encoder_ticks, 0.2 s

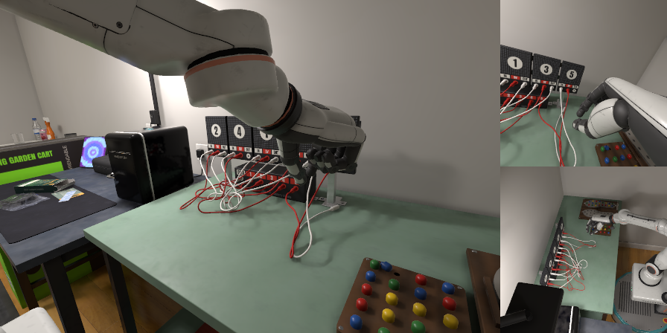R joints 39 -15 130 -101 -33 126, 549 -212 948, 42 19 -89, 85 -42 31, 0, tips 28 53 178, 30 82 178, 8 62 105, -14 57 94, -30 55 84. Torso joints 328. Base. Camera 131 -386 1097, 77 58 -28, 59 -81 -6
2492,1881,3525,895,1669,3477,0,28,53,178,30,82,178,8,62,105,-14,57,94,-30,55,84,328,0,0,2048

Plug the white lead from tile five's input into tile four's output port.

2550,1957,3432,810,1462,3549,0,28,53,178,30,82,178,8,62,105,-14,58,94,-30,55,84,328,0,0,2048
